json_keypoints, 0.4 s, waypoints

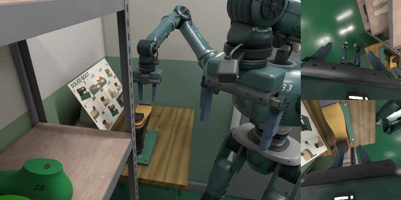R 326 -370 312, 1 0 -100, -60 80 0, 44. L 530 115 498, 0 0 -100, 0 -100 0, 110. Base. Camera 867 277 730, -58 -68 -45, -75 66 -1
{"right": {"points": [325.4, -370.0, 431.9, 345.2, -395.6, 312.0, 306.8, -344.5, 311.8]}, "left": {"points": [529.9, 115.1, 618.2, 530.0, 50.0, 498.2, 530.1, 180.0, 498.1]}, "base": [0.0, 0.0, 0.000]}

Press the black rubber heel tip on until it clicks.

{"right": {"points": [315.7, -364.5, 435.7, 345.9, -404.6, 315.8, 285.8, -324.7, 315.7]}, "left": {"points": [530.5, 114.8, 617.9, 530.7, 49.8, 497.9, 530.7, 179.8, 497.9]}, "base": [0.1, 0.0, 0.000]}
